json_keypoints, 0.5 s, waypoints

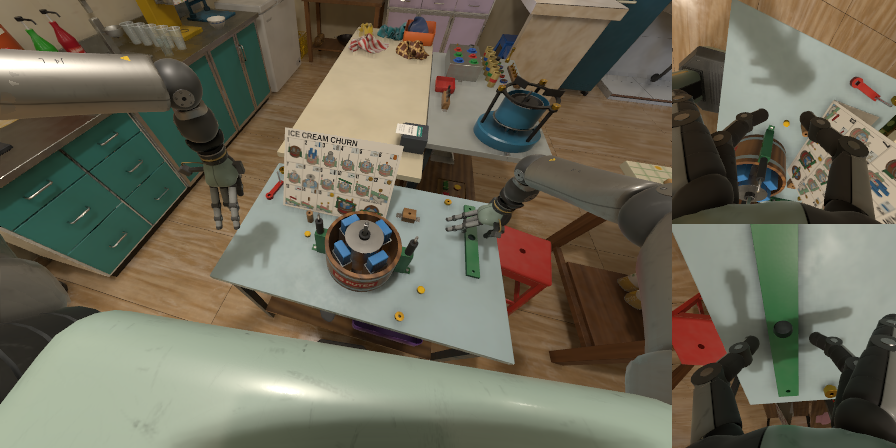R 624 -430 44, 1 2 -100, 13 99 2, 58, tips 0 -39 144, 23 101 130, 0 37 146, -23 101 130. L 501 351 242, -2 0 -100, 98 18 -1, 36, tips 0 28 144, 23 -100 131, 0 -26 146, -23 -102 130. Base. Camera 126 10 736, 55 8 -83, 14 -99 0
{"right": {"points": [623.4, -432.9, 163.8, 619.1, -469.3, 43.0, 629.5, -391.6, 44.7], "thumb": [0.0, -38.6, 144.5], "index": [23.0, 101.3, 130.4], "middle": [0.0, 37.5, 146.1], "ring": [-23.0, 101.3, 130.4]}, "left": {"points": [502.6, 350.5, 361.6, 528.5, 355.9, 241.2, 473.1, 346.1, 242.0], "thumb": [0.0, 28.0, 144.4], "index": [23.0, -100.1, 131.4], "middle": [0.0, -25.9, 146.3], "ring": [-23.0, -101.9, 129.5]}, "base": [0.0, 0.0, 0.000]}

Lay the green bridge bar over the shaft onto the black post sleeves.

{"right": {"points": [621.7, -433.5, 138.3, 618.4, -465.2, 17.2, 628.0, -394.4, 19.5], "thumb": [0.0, -35.5, 144.5], "index": [23.0, 102.2, 129.5], "middle": [0.0, 33.7, 146.9], "ring": [-23.0, 102.2, 129.5]}, "left": {"points": [502.8, 350.4, 361.5, 528.8, 355.8, 241.1, 473.1, 345.9, 241.9], "thumb": [0.0, 28.5, 144.2], "index": [23.0, -103.0, 128.5], "middle": [0.0, -25.8, 146.3], "ring": [-23.0, -101.6, 129.8]}}
